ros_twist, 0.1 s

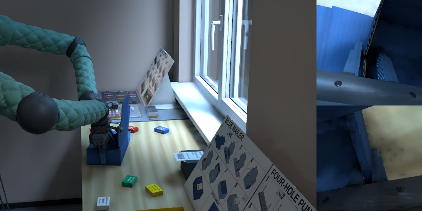R 649 -71 20, 8 -1 -100, -10 -100 0, 9. L 675 136 19, 50 -3 -86, -10 -100 -2, 25. Base. Camera 835 -1845 798, 2 95 -30, 100 -2 0

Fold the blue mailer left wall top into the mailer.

right_twist: {linear: {x: -0.001, y: 0.004, z: -0.010}, angular: {x: 0.00, y: 0.00, z: 0.00}}
right_gripper: {position: 0.000}
left_twist: {linear: {x: -0.038, y: 0.003, z: 0.081}, angular: {x: 0.00, y: 0.00, z: 0.00}}
left_gripper: {position: 0.025}
cmd_vel: {linear: {x: 0.000, y: 0.000}, angular: {z: 0.00}}
